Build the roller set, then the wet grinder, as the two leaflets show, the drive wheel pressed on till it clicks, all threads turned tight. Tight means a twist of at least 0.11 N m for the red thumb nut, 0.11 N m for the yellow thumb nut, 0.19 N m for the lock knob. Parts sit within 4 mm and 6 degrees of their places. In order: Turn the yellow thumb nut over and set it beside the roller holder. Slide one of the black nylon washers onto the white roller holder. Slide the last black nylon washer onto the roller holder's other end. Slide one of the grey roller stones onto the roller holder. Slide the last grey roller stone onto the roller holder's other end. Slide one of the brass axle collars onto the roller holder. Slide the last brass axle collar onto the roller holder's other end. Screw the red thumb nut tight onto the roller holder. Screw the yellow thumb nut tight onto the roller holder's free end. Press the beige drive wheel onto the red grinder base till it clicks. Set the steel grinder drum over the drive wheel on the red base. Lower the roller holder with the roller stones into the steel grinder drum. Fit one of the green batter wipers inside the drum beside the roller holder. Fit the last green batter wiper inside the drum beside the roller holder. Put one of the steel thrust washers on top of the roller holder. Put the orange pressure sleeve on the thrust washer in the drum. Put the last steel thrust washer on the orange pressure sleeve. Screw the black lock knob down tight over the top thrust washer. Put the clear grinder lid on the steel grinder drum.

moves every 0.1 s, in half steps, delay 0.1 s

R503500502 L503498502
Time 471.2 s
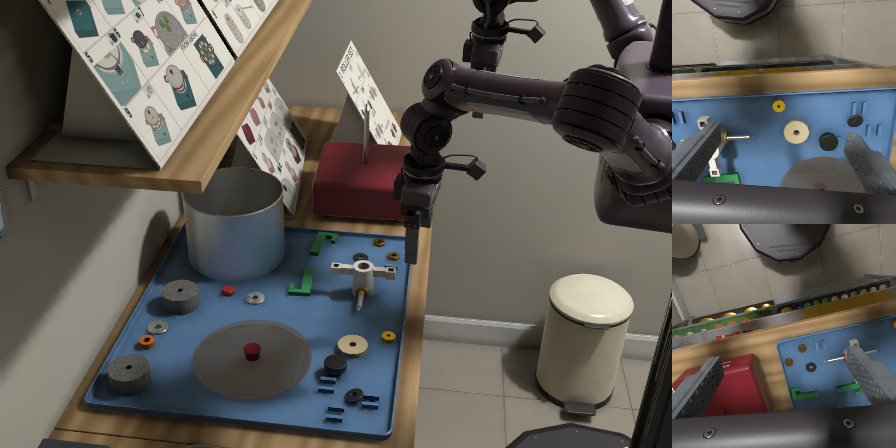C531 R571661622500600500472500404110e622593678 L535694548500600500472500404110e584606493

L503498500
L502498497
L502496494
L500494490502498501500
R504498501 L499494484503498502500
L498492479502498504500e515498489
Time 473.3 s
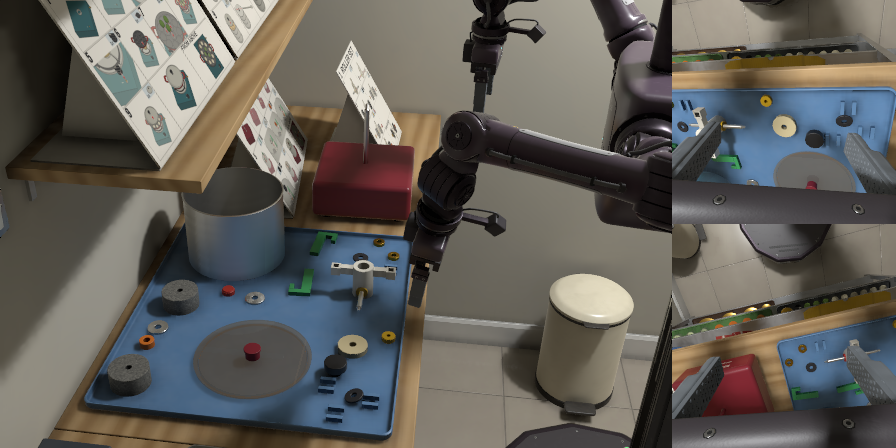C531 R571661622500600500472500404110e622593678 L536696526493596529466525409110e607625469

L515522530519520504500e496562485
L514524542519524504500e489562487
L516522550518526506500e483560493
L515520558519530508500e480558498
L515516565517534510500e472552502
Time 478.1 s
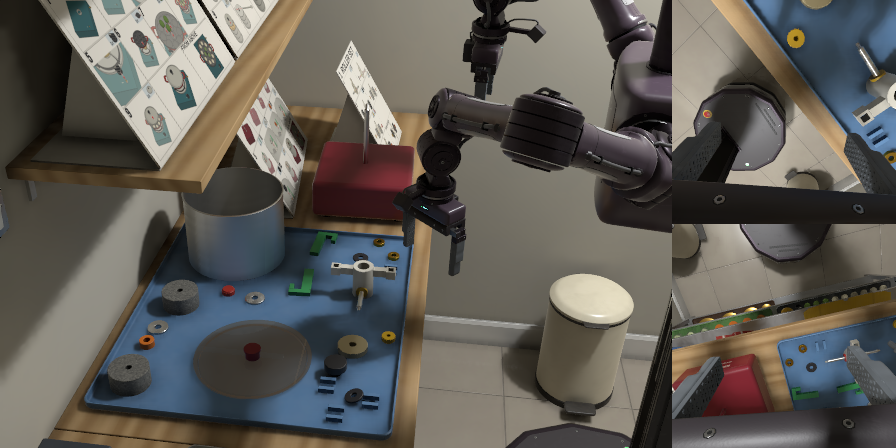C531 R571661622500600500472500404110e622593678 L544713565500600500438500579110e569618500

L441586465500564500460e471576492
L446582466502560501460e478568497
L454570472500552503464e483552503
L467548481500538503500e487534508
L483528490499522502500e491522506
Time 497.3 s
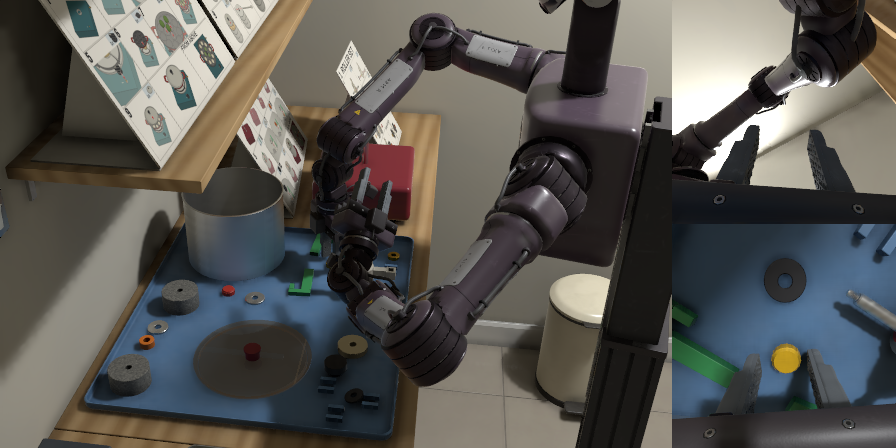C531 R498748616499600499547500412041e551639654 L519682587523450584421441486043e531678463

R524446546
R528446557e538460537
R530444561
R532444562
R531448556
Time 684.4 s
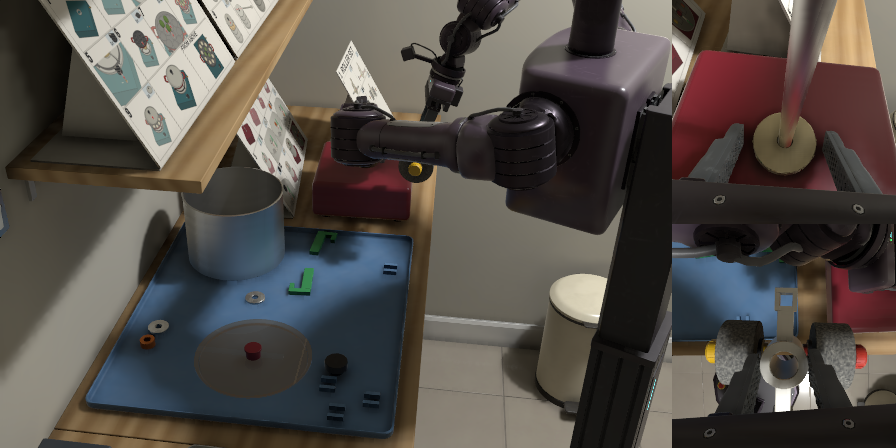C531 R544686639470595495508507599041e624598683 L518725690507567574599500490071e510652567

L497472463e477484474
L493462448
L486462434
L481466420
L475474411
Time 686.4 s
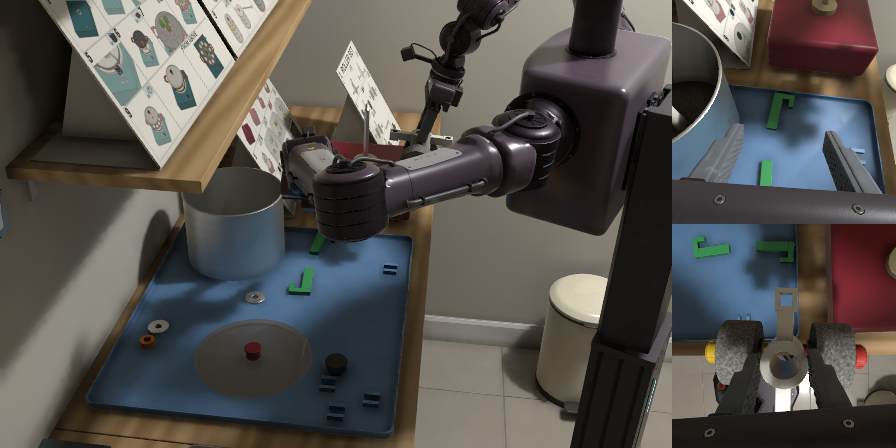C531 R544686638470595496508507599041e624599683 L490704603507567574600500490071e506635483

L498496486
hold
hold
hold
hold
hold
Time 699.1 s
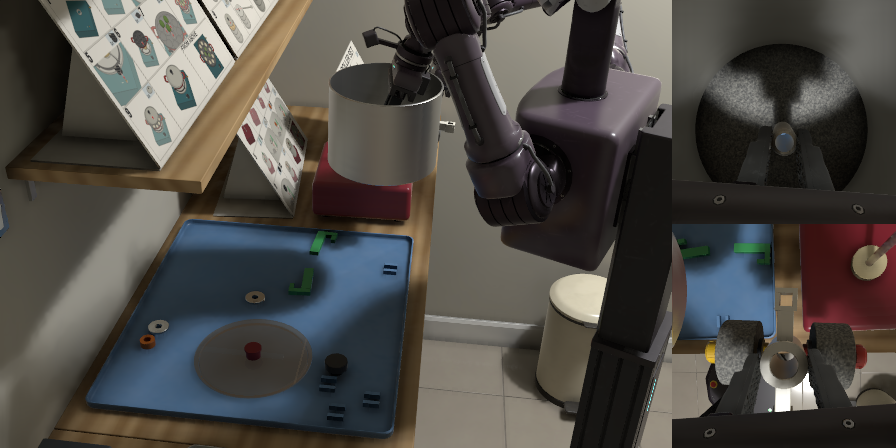C531 R546684652470595495508507599041e638616682 L522666607466594501503500600021e538586531

B511476500
R505494506 L507488507 B516466500
L511488513500500503500 B521457500
B524451500
B525447500
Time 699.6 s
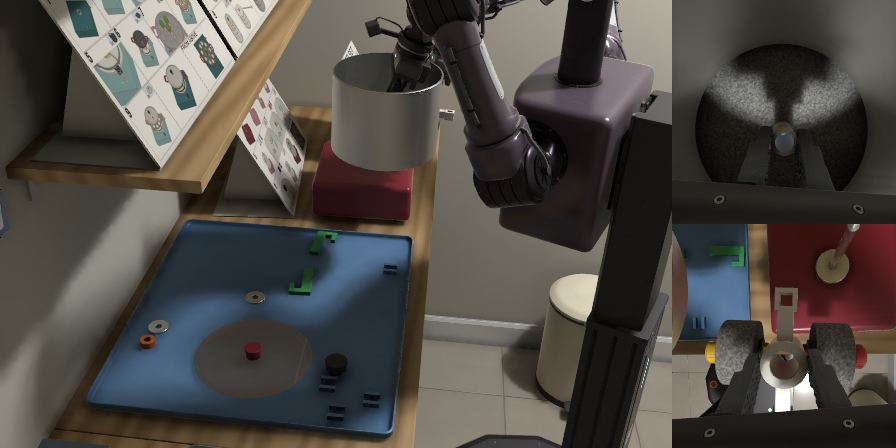C531 R548684667470595496508507599041e639617698 L524666622466594501503500600021e540586548

L505484493 B525446501
B525448501
B523453501
B520459500
B516466500
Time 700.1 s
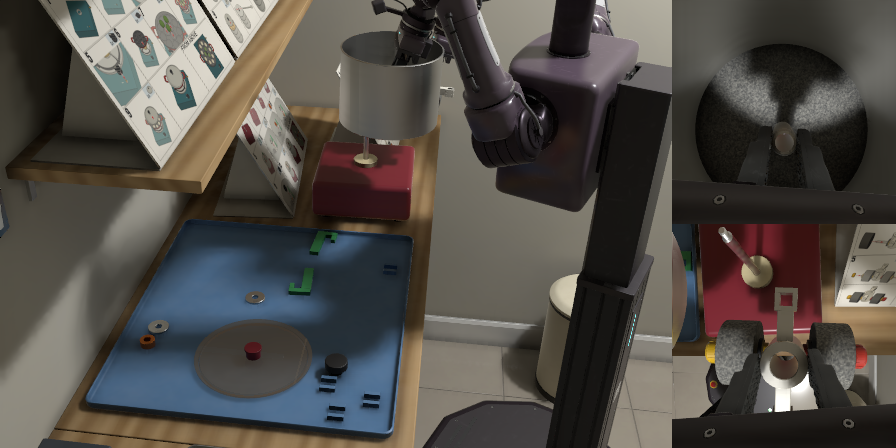C531 R552684703470595495508507599041e643616730 L528666658466594501503500600021e543586578

B511476500
B506487500
hold
hold
hold
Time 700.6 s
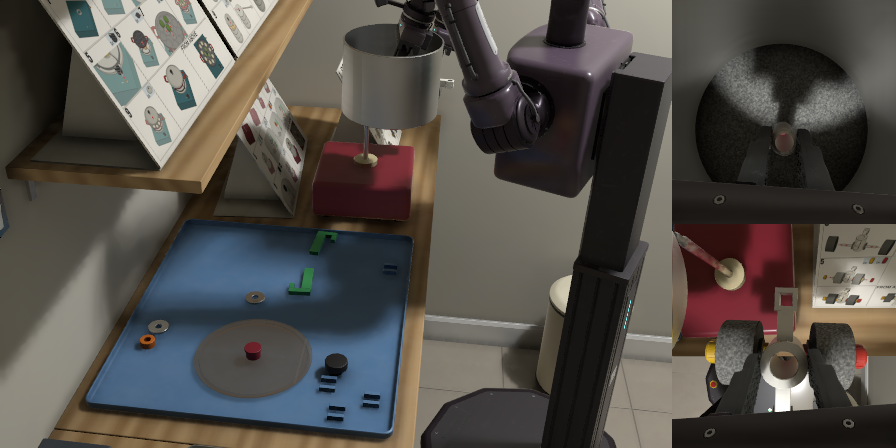C531 R553684712470595495508507599041e644616743 L529666667466594501503500600021e544586590

hold
hold
hold
hold
hold
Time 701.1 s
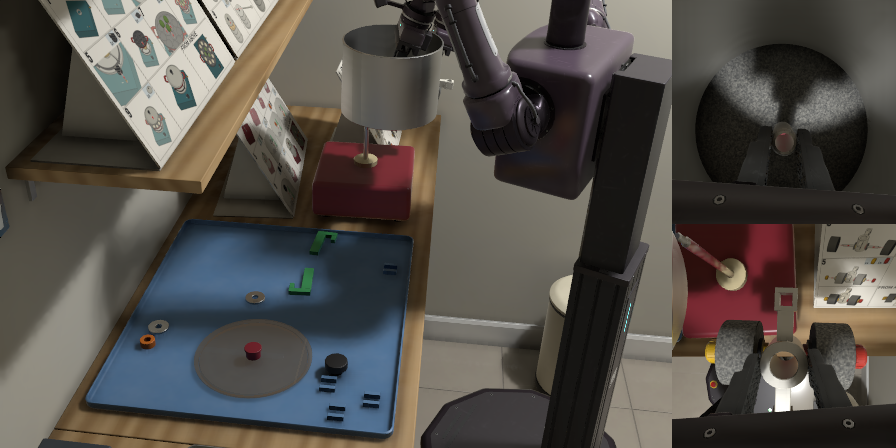C531 R553684712470595495508507599041e644616742 L529666667466594501503500600021e545586591

hold
hold
hold
hold
hold
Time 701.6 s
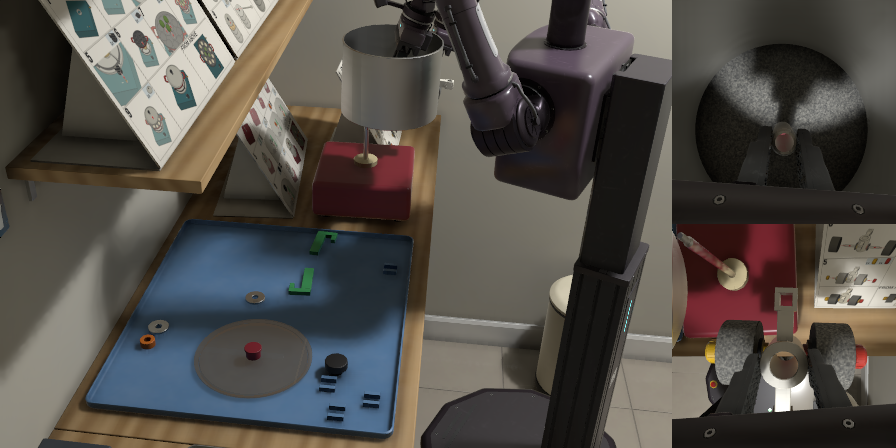C531 R553684712470595495508507599041e644616743 L529666667466594501502500600021e545586591

R504492498
R505494496 L505486496
R507500493 L503486500502506501500
R510510493 L497486508500514500500
R516528494 L491486520500522500500
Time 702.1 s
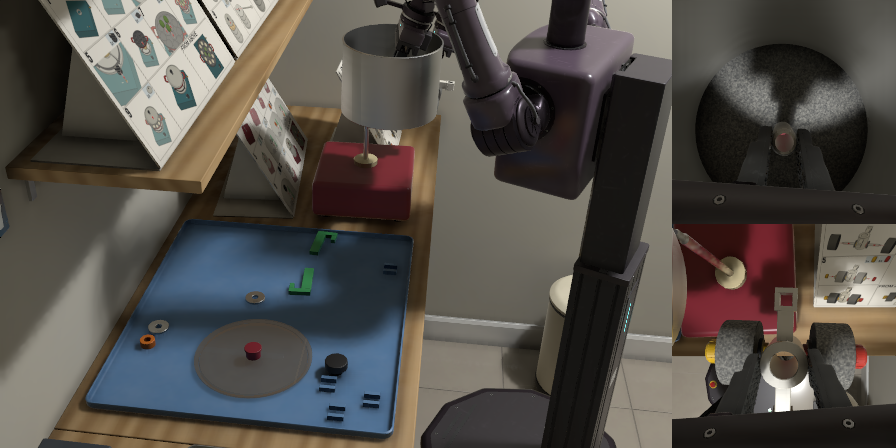C531 R554685712470595495508507599041e645617743 L528666668467594502506500600021e545587591

R523544495 L486486534500530500500
R529556494 L483484542500538500500
R532564493 L482484546502542501500
R533568492e506546516 L480484545502542501500
R531564490e502548514 L480486542502540501500
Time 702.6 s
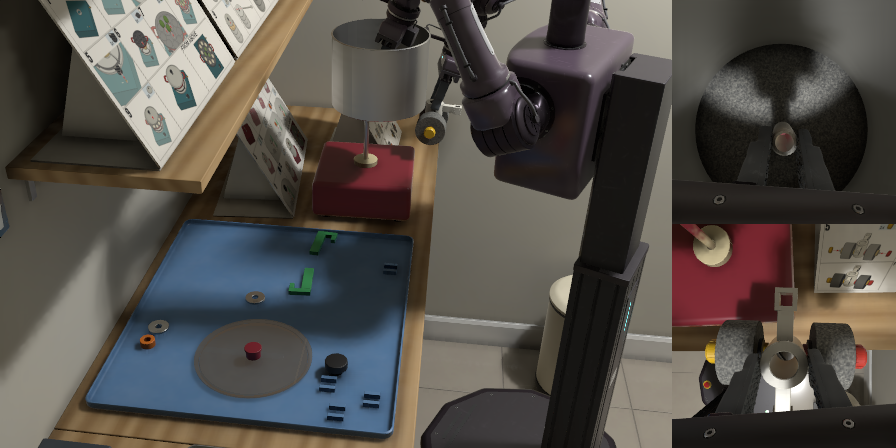C531 R559700712469595496508507599041e647625746 L523666678470595511536500593021e542588594

R529554491e505548513 L482492536502536504500
R523540492 L488496531504530505500
R517524493 L494496518502520504500
R512510494 L500492507502512501500
R506498495 L501486498
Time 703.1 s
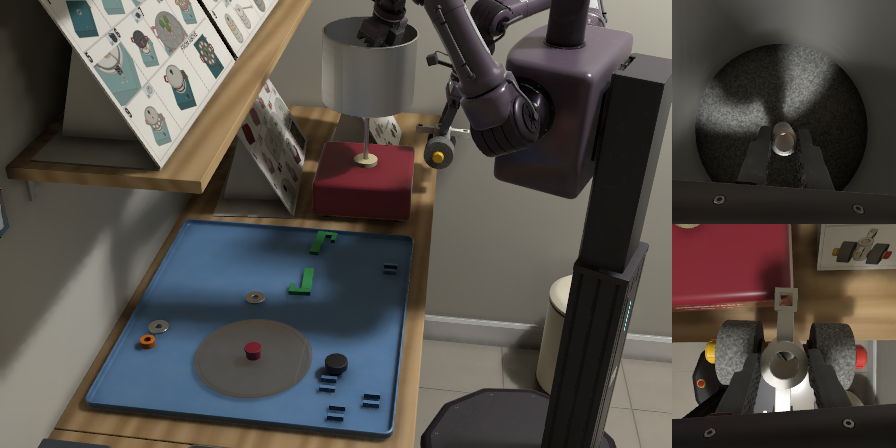C531 R565716711470595495508507599041e649636750 L518669689474594521565501576021e539590597

hold
hold
hold
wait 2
R502492497
R501492498 L503484495
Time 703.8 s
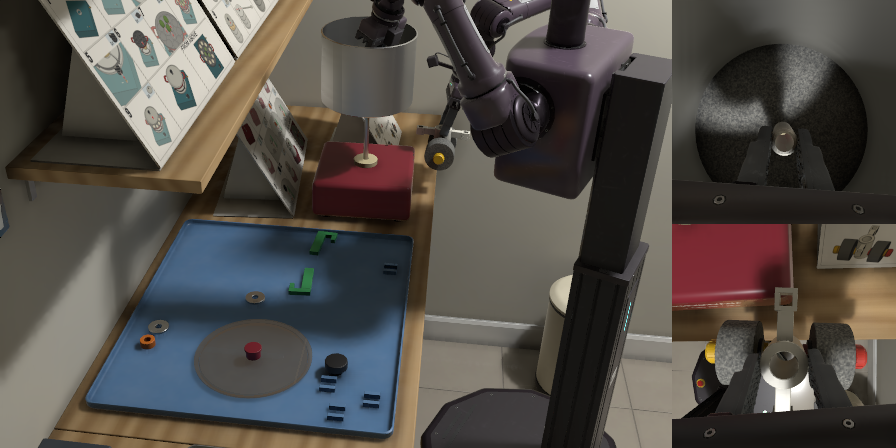C531 R565717711470595495508507599041e650636750 L517669690475594521566501576021e539590598

hold
hold
L506488492
L506490492
L507492490
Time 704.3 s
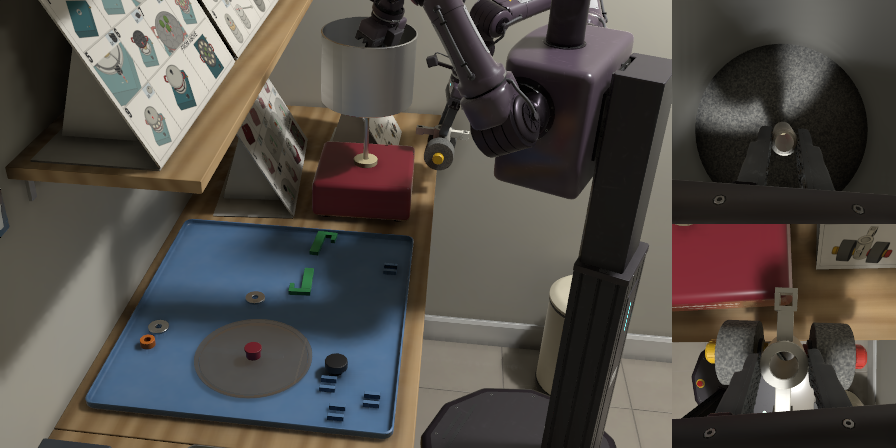C531 R565717711470595495508507599041e649636750 L517669690474594521565501576021e539591598

L504494491501502498500
L504498491e497504505
L505500493502500501500e499504509
L505500493e500504510
L506500495e499504509
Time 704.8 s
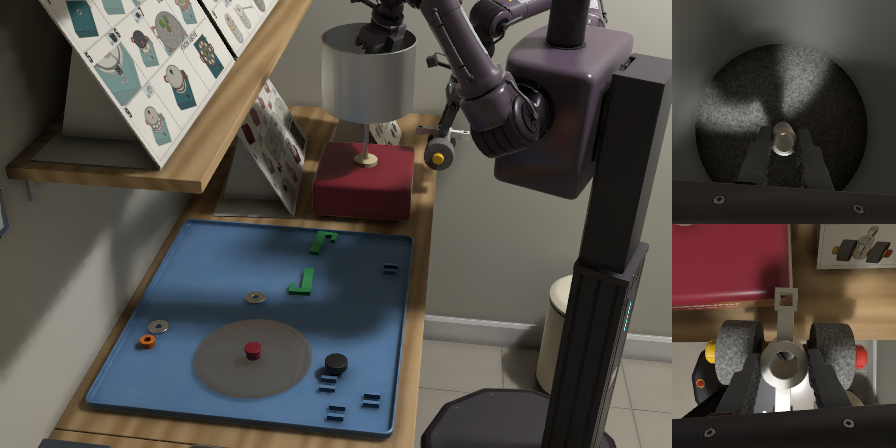C531 R565717711470595495508507599041e650636750 L518672689475595521566500575021e537592598

L505496493e499502509
L505492493e501500508
Le503500507
hold
hold
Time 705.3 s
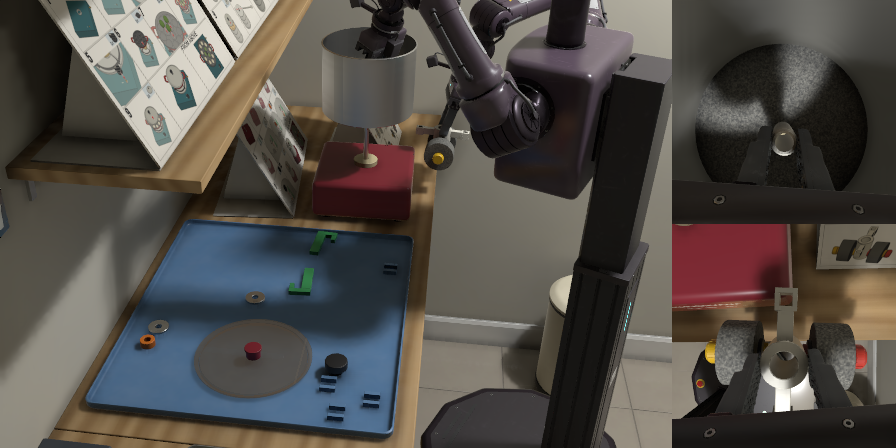C531 R565717711470595495508507599041e650636750 L518675689476595521566500575021e537592598

L505486493
L505490493
L505498493
L502504494
L503512492e495508514
L505518493e494508515
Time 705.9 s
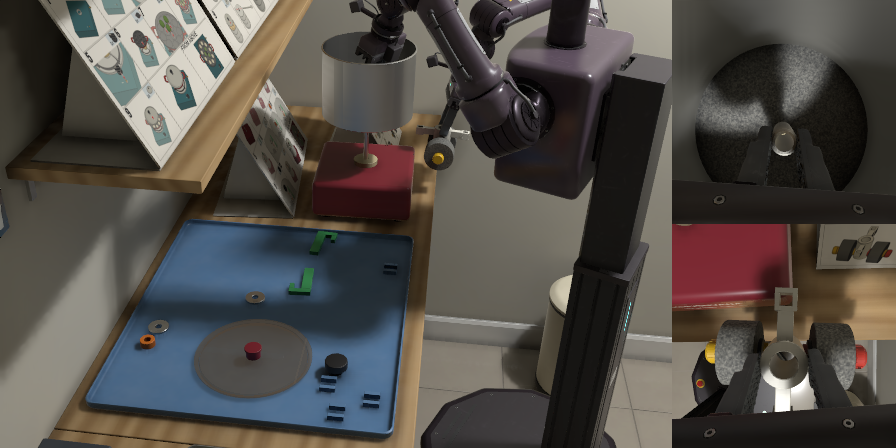C531 R565717711470595495508507599041e650636750 L518677689476595522566500575021e535593599

L506528495e490512517
L505532493e489516519
L503536492e488516521
L505538493e489516522
L505538493e488518524
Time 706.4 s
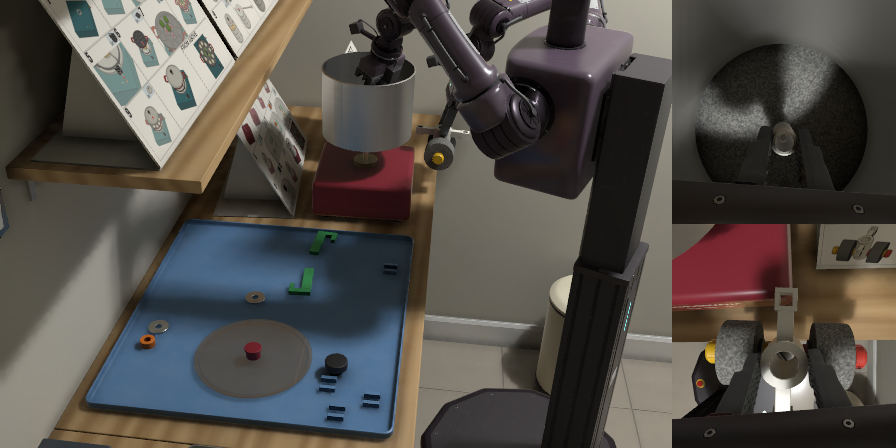C531 R565717711470595495508507599041e650636750 L518691689475594522566500575021e532597602

L506536492e489520522
L504530491e491518520
L503522492e494514518
L505510493e497510515
L505502493e499508512
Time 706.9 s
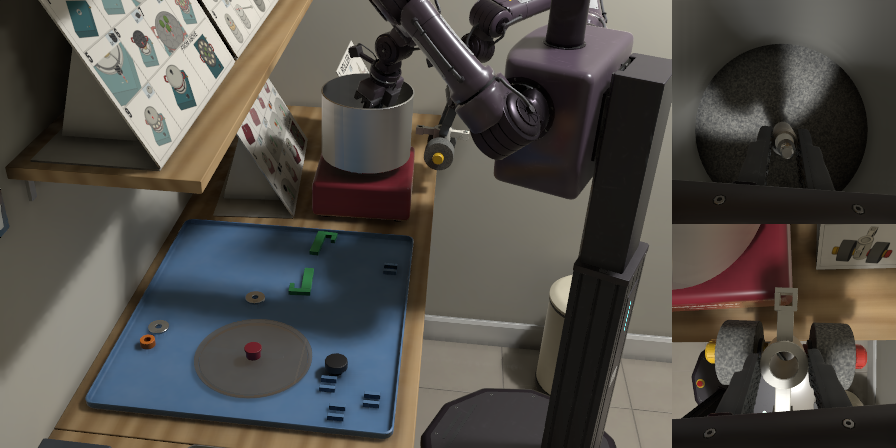C531 R565717711470595495508507599041e650636750 L518703689475595521566500575021e528601607

L505496493e499506509
L505494493e499506509
L505492493e501504508
Le503502507
hold
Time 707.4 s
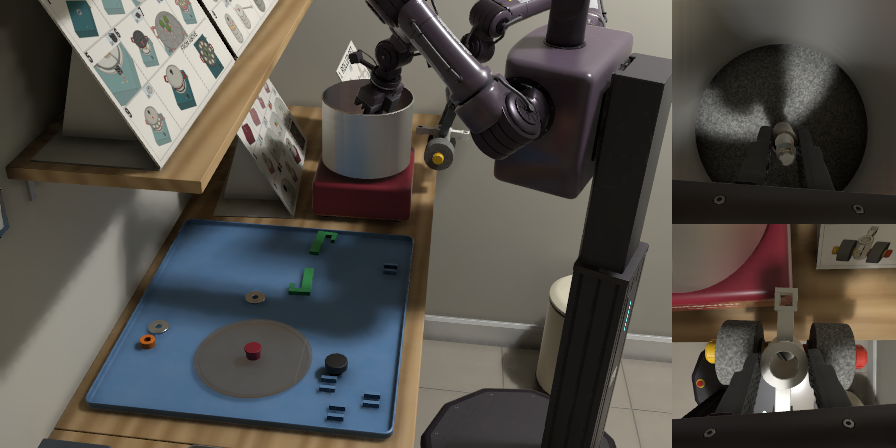C531 R565717711470595495508507599041e650636750 L518707689475595521566500575021e527603608

hold
L503498495500500500520
hold
hold
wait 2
L500502493
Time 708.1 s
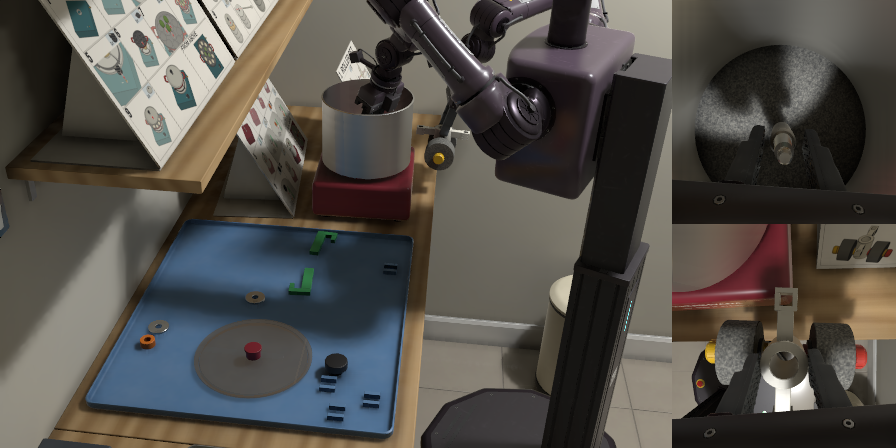C531 R566717711470595495508507599041e649636750 L518706689475594522566500575041e527603608

hold
hold
hold
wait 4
L500498497
hold
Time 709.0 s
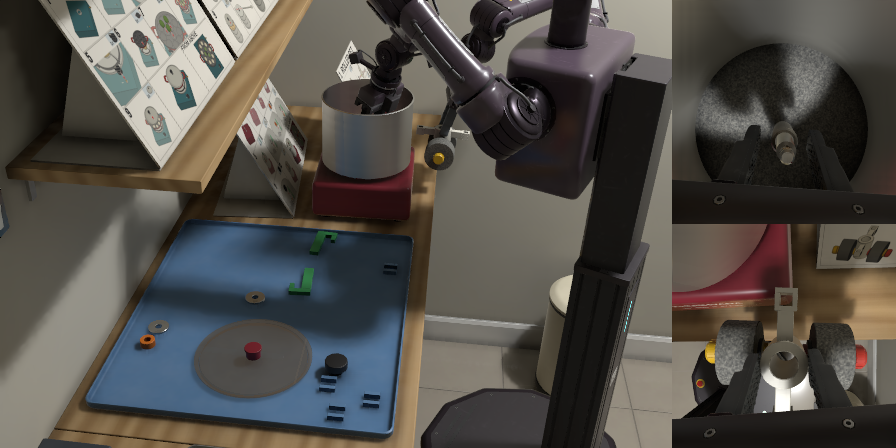C531 R565717711470595495508507599041e649636750 L518707689476595521566500575041e527603608

hold
hold
L501492496
L501482496e508492496
L502466497e513486489
L503452495e512482486
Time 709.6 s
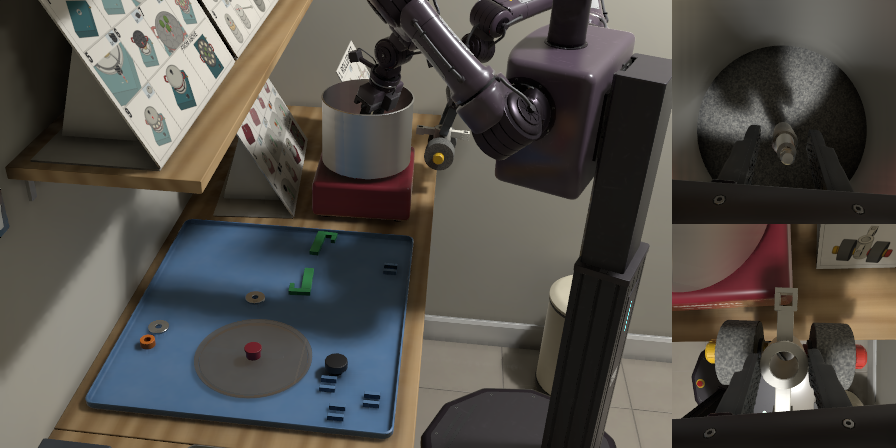C531 R565717711470595495508507599041e649636750 L518706689476595521566500575041e528602608

L501438496e514478480
L501430496e517478480
L502426497e518478481
L502426497e520478482
L501436496e519482487
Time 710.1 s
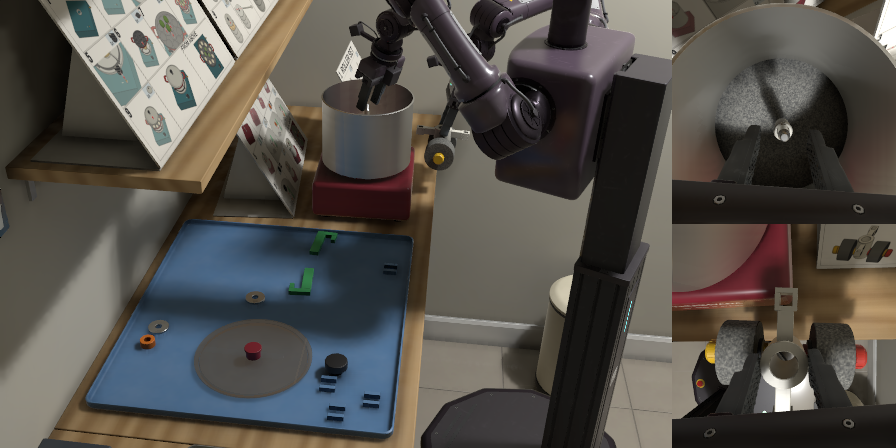C531 R565717711470595495508507599041e649636750 L518688689476595521566500575041e532596602

L501448496e516486492
L500462497e511492495
L501478496e507496500
L502490497
hold
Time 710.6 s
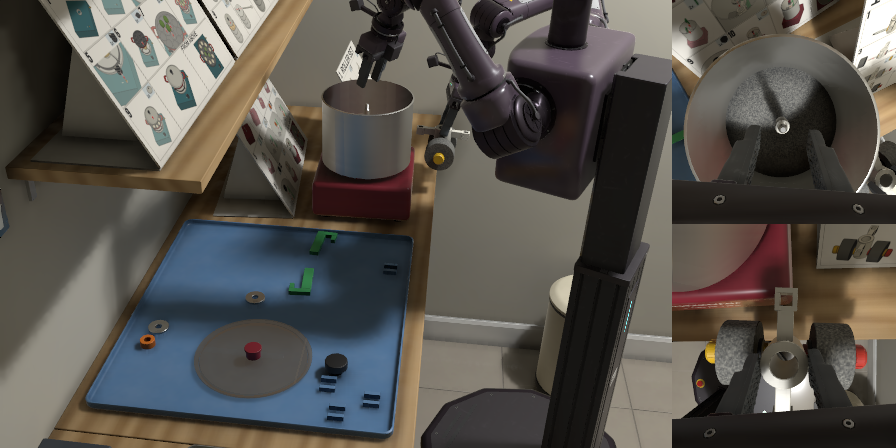C531 R565717711470595495508507599041e649637750 L518676689476595521566500575041e536592599

hold
L501498496
hold
R502482497e498488499 L501488496e498492503
R502466497e498472499 L501472496e498476503
R501450496e500460500 L501458496e498464503
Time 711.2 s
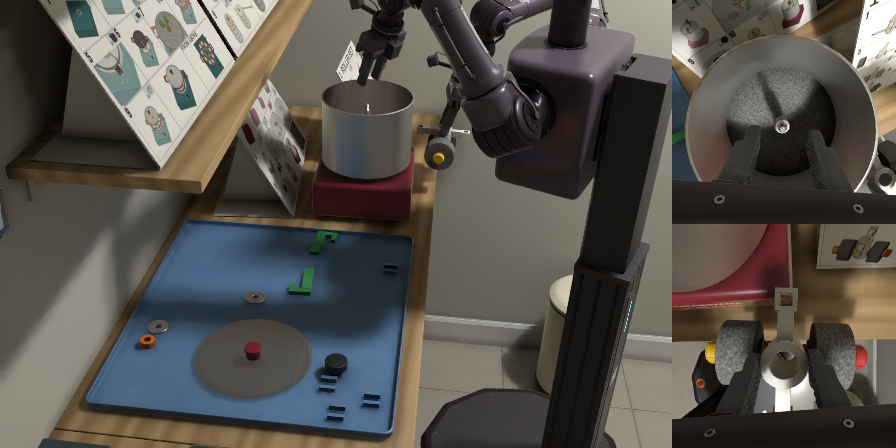C531 R565716711470595495508507599041e649636750 L518675689476595521566500575041e537592599

R502442494e500456500 L502450497e500458503
R502442497e501454498 L502448497e502458504
R502448497e500458500 L501454496e500460503
R501454498e500460500 L501458496e499462504
R500462497e497462500 L501468496e495464507
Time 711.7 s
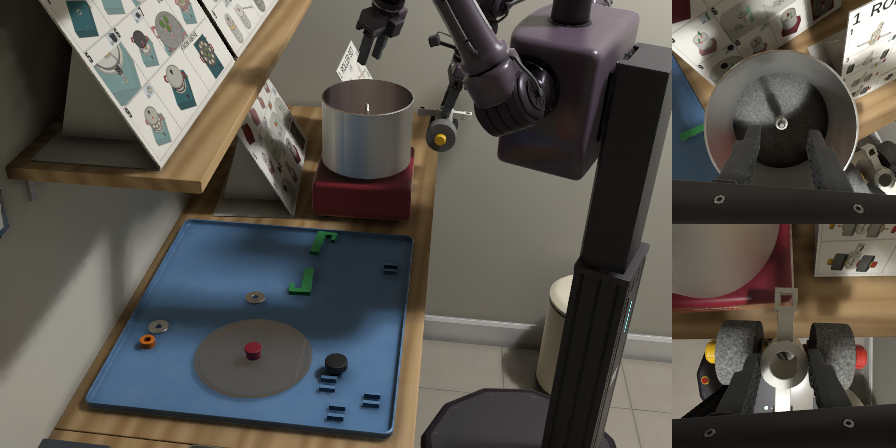C531 R566703711470595495508507599041e650624750 L518662689476595521566500575041e537580598

R501476496e493476503 L502484497e495478507
Re496492499
hold
hold
hold
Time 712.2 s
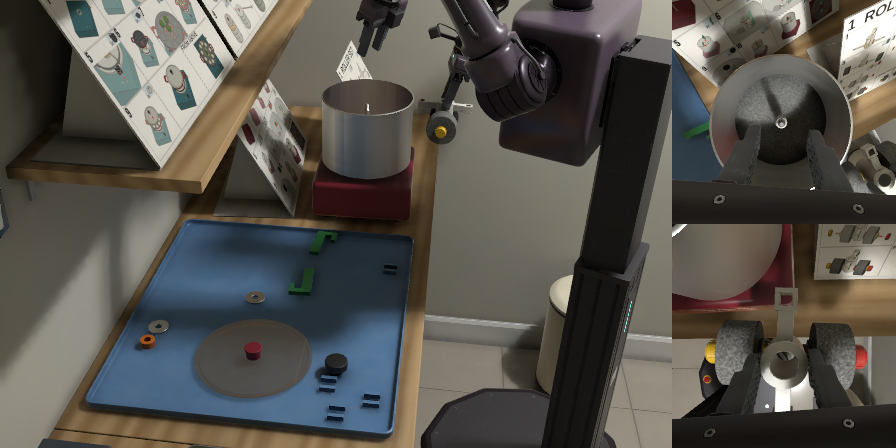C531 R565699711470595495508507599041e649618750 L518658689476595521566500575041e536574599

R502478497 L500498486
R502464497 L497500473500500497500
R501442496502500501500 L494504454495500494500
R501420496503498500500 L489508436491500491500
R500398497 L485510421491500489500
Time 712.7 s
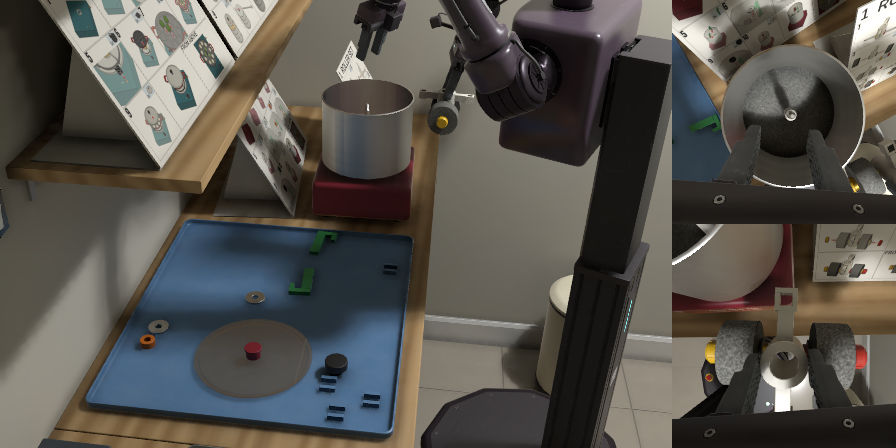C531 R566691711470595496507507599041e650617749 L517659683479596519566500575041e535574595

R500386497e506460485 L484512412489500487500e472520450
R501380496502498501500e503454482 L483512410489500487500e472524450
R500378497503498500500e499452480 L484512408488500486500e470524449
R500380497e500442473 L486512409486500488500e473526451
R498382496e498440469 L487514412486500488500e482520456
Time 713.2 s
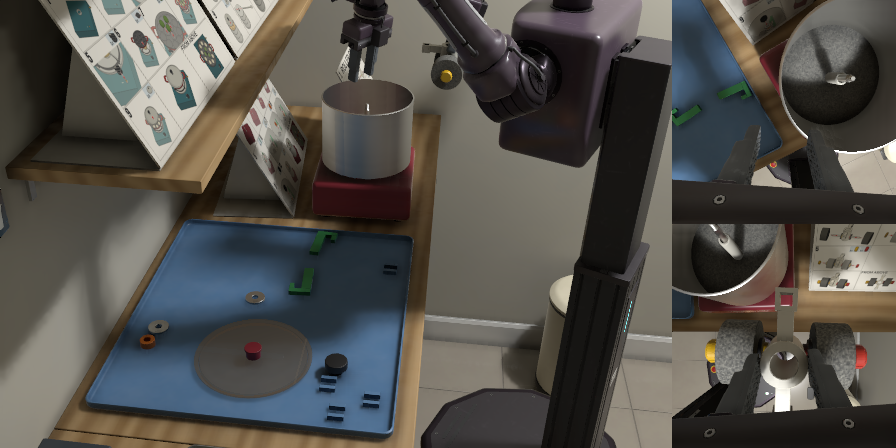C531 R566661711472596497506505600041e652607745 L512663659491599509566500575041e528579579

R489388492502498501500e489434463 L486512419488498489500e493512461
R473398486e477426457 L490508431491500491500e498508469
R449422476502498501500e454428458 L493504451495500494500
R428446466e430438460 L495502469496500495500
R411470459503500500500e413448463 L496502485
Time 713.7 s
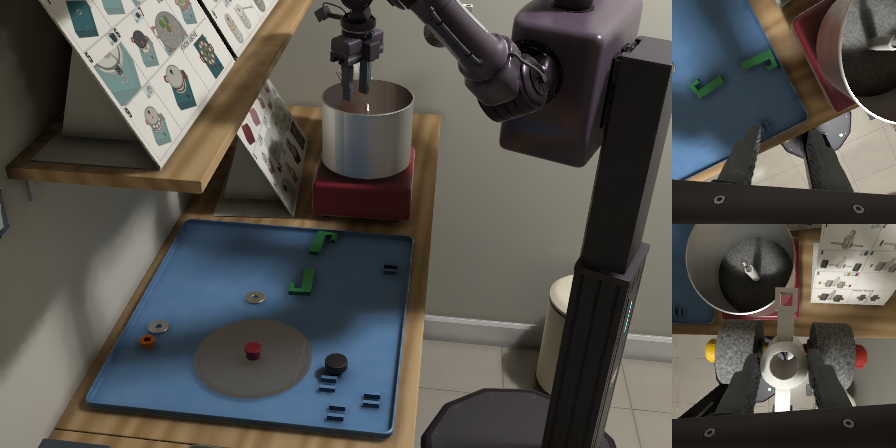C531 R557637707472596497504504600041e647589735 L510665642499600501566500575041e526583567

R402486455e403458460
R400492454500498500500e401466456
R403494453500498500500e402476452
R412504455502498501500e405486454
R421522459502498501500e415498461
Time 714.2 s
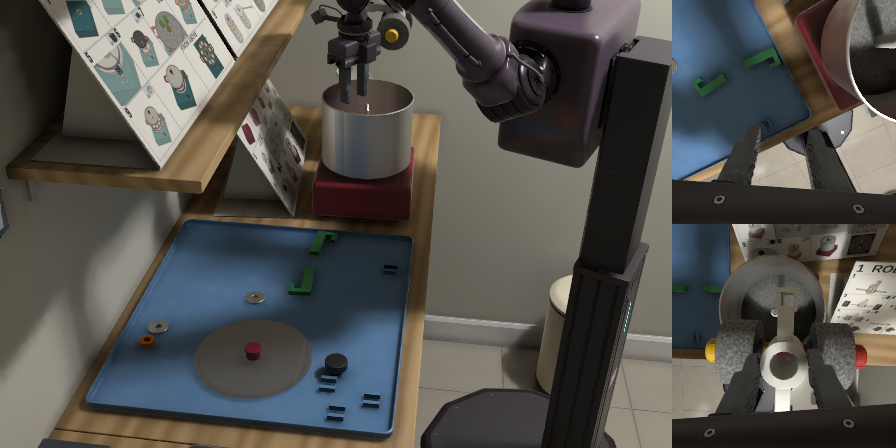C531 R530636695474597498503503600041e622578723 L509666641500600500566500575041e526583567

R440546470502498501500e429512479
R463570483e442524498
R485586494501498498500e458530514
R502586501e465536524
R508564503
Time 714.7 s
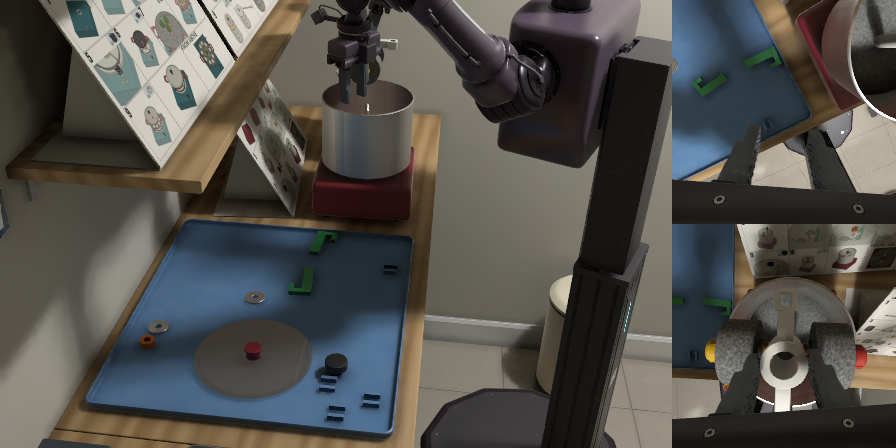C531 R517655688475597499501502600041e605582720 L509666640500600500566500575041e526583567

R509534501
R507510500502500501500
hold
hold
hold
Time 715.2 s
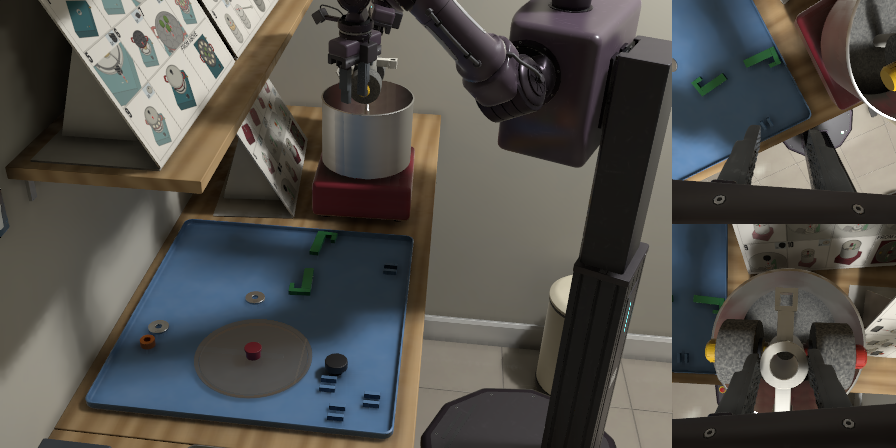C531 R517663688475597499501501600041e602586723 L509666640500600500566500575041e526583567

hold
hold
R506492502 L504498501
R508492503 L506498502
hold
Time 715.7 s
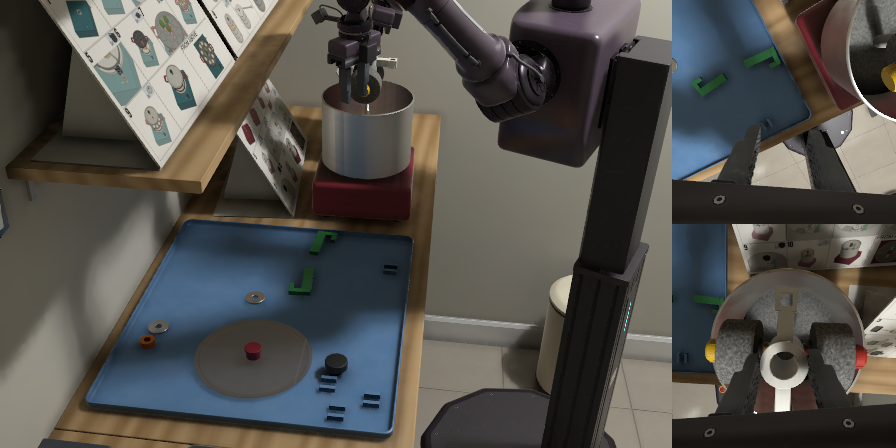C531 R517663689475597499501501600041e602586723 L509666641500600500566500575041e526583567

R504492501
hold
hold
hold
R506498499
R506504499
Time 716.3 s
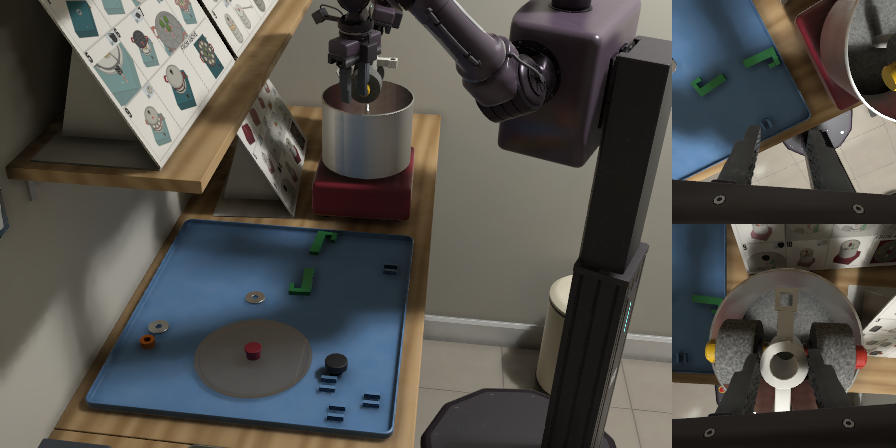C531 R517663689475597499501501600041e602586723 L509666641500600500566500575041e526583567

R506514499500498500500
R506522499
R507530497
R507534497500498500500
R505538496
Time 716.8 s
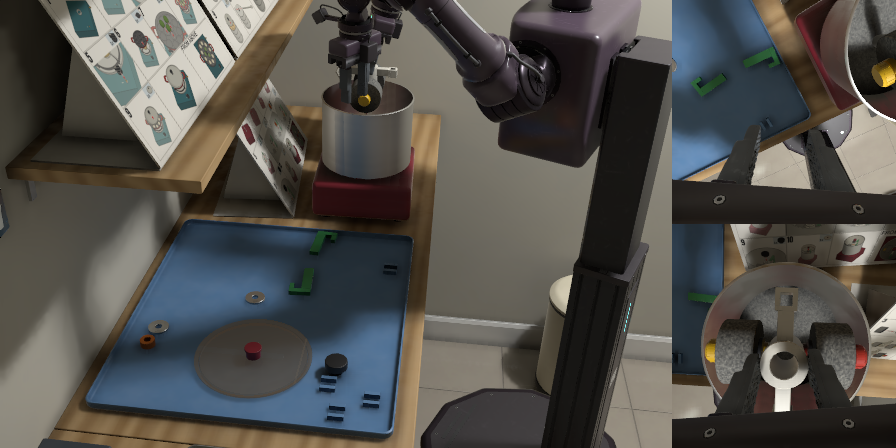C531 R518670689475597499501501600041e601589725 L509666641500600500566500575041e526583567

R504540498
R506540499
R506538499
R504528498
R506518499
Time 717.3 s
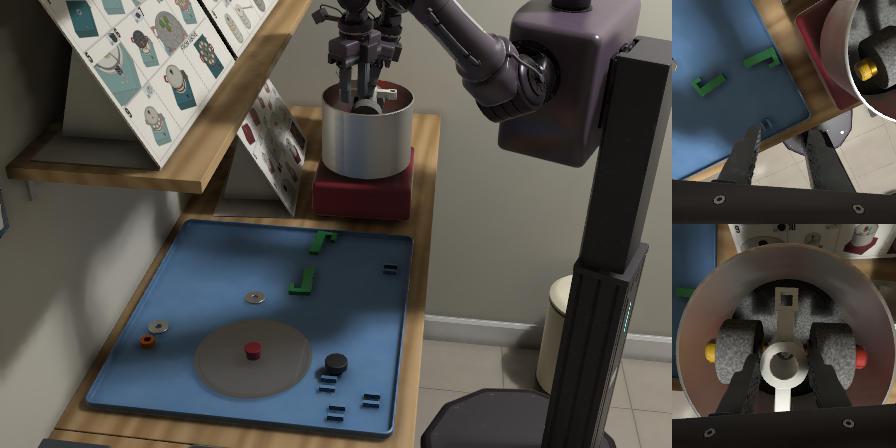C531 R518683689475597499499501600041e597595727 L509666641500600500566500575041e526583567

R506510499500500500500
R506508499e491506496
R503506500e492504494
R503506500e492504497
R503502500e494504498
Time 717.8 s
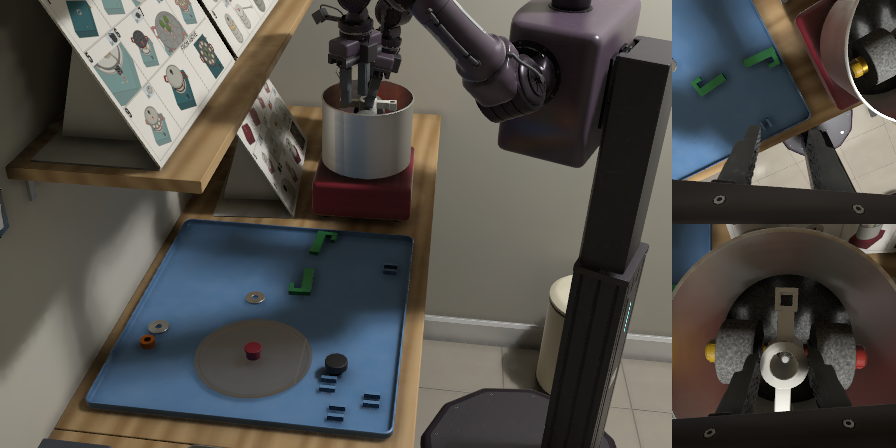C531 R518689689476597499499501600041e595597728 L509666641500600500566500575041e526583567

R504498501e496504499
Re496502499
R506492499
hold
hold
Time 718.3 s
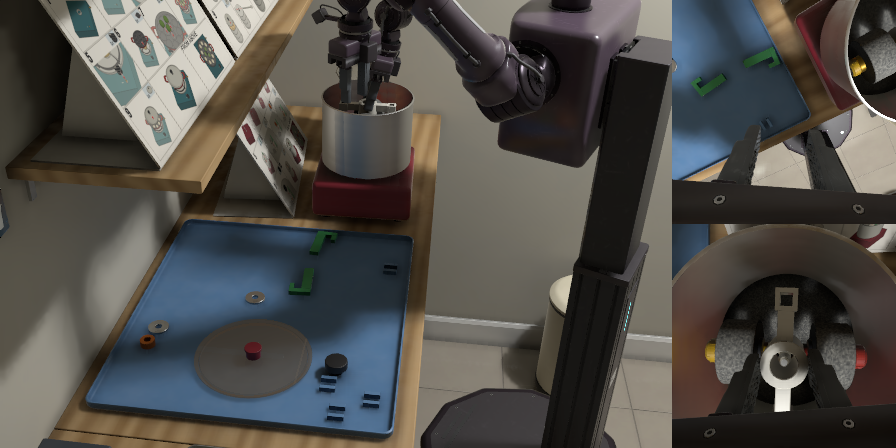C531 R518691689476597499499501600041e595598728 L509666641500600500566500575041e526583567

hold
hold
hold
R502492497
hold
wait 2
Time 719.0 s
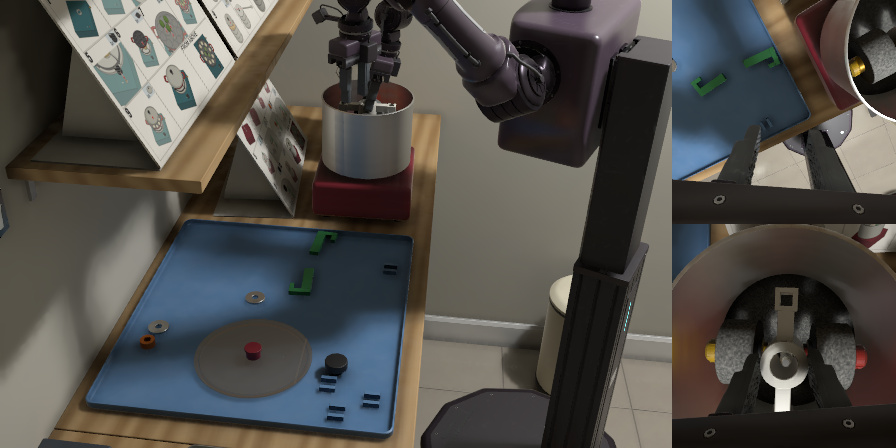C531 R518691689476597499499501600041e594598728 L509666641500600500566500575041e526583567

R504496501
R504502501
R504512501
R503518500
R503522500
R504522501
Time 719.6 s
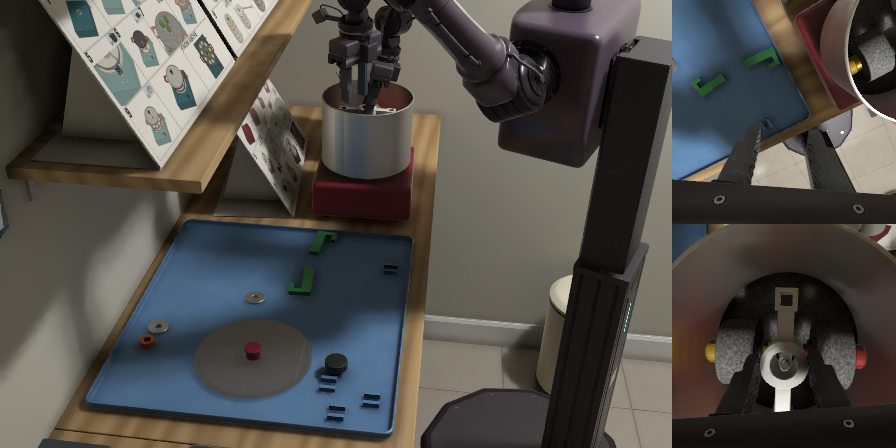C531 R518695689476597499499501600041e593600728 L509666641500600500566500575041e526583567

R504516501
R503510500
R503504500
R506502499
R506500499
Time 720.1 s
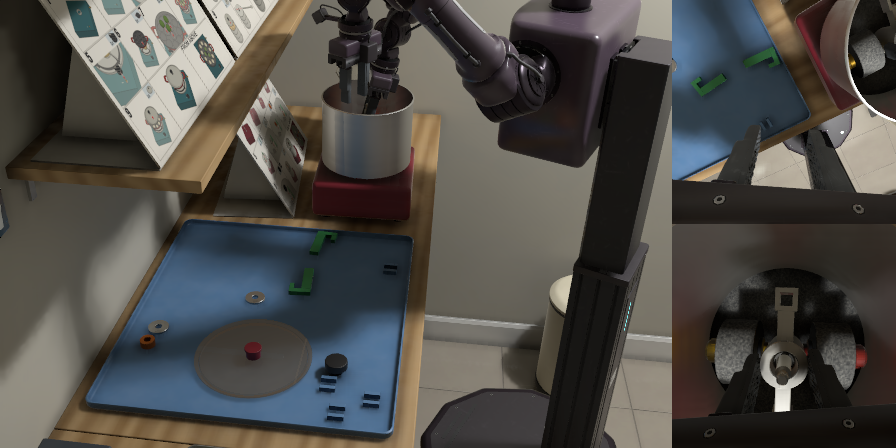C531 R517701689476597499499501600041e591603729 L509666641500600500566500575041e526583567

hold
hold
R503500500 L502500501
hold
hold
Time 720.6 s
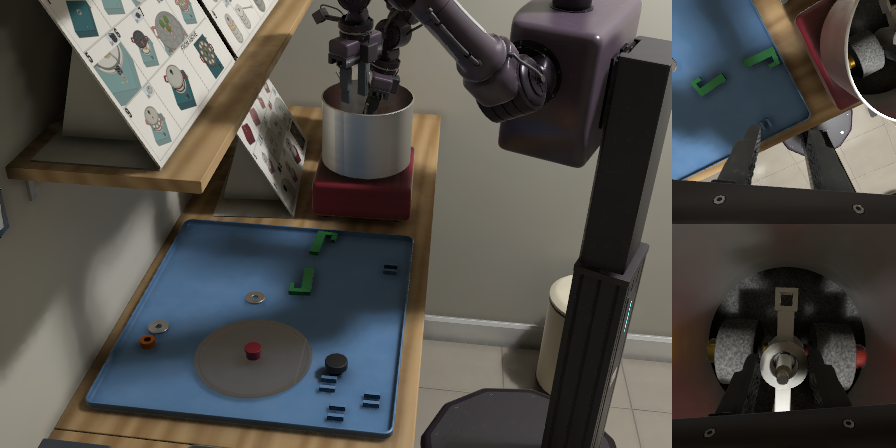C531 R517701689476597499499501600041e591603729 L509666641500600500566500575041e526583567

hold
R504504501500500500513
R503504500
hold
hold
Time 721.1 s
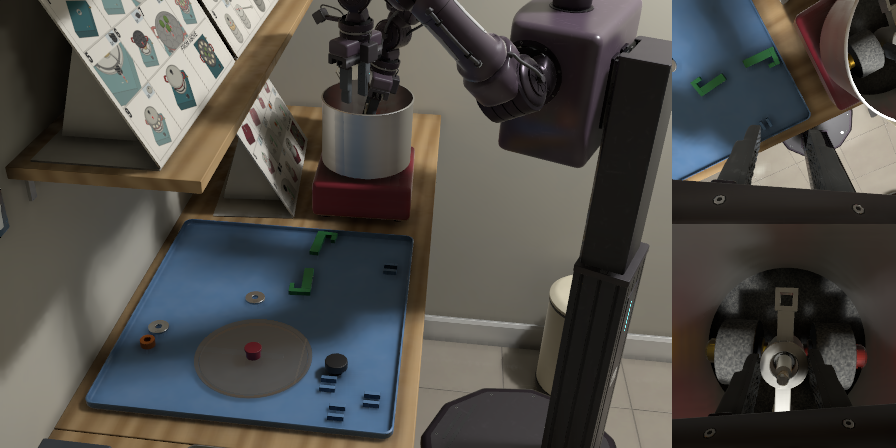C531 R517701689475597499499501600041e591603729 L509666641500600500566500575041e526583567

hold
L503498500
hold
hold
R504492501 L501508496500504500500
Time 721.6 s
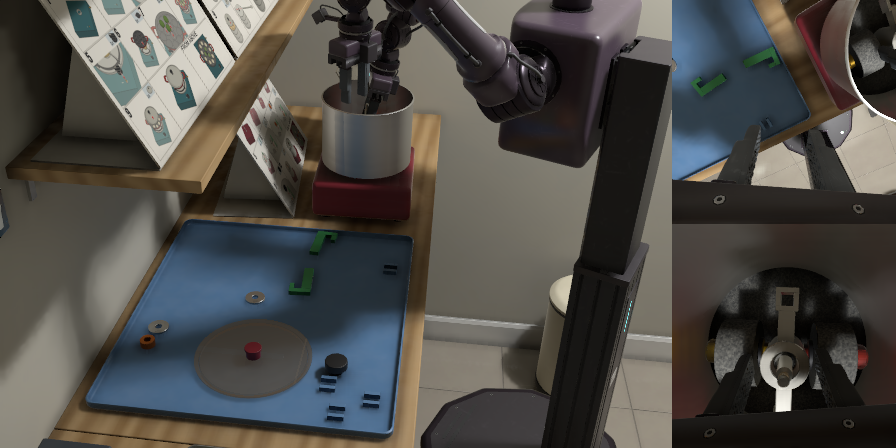C531 R517702689476597499499501600054e591603729 L509666641500600500566500575041e526583567

R504482501e503488495 L495520489502508501500
R503464500 L493530483504510501500
R501446498 L491536479506512499495
R501432498 L490542476506514499500e477534477
R501424498 L487544476506516502500e473544473
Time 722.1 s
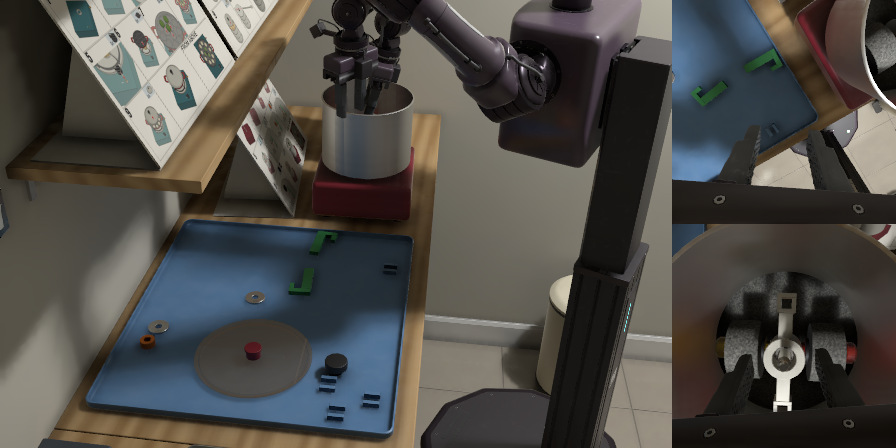C531 R518693689476597499499501600054e593599728 L507674637501600503572497569041e524586563

R502430501 L486548475506518502500e474548471
R503442502 L484552474506520502500e478548469
R504460501 L483560468507522500500e478558462
R503474500 L479568463509524501500e480572456
L475578460509528504500e485580452
